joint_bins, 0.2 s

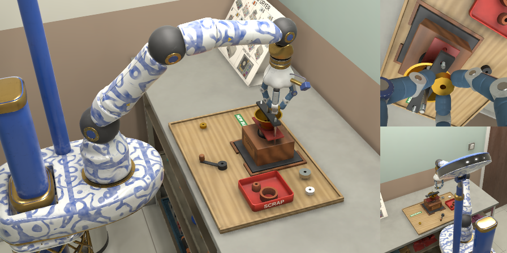R joints 37 36 45 76 -20 78 -172, 570 -57 226, -1 9 -100, -100 1 1, 20, tips 0 -19 145, 15 9 145, -15 8 145. Torso joints 574. Base. Camera -11 -1308 1115, 20 80 -57, 96 -28 -6

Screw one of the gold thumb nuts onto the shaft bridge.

128 128 128 127 128 128 128 9 128 128 128 128 128 128 128 128 128 128 128 128 128
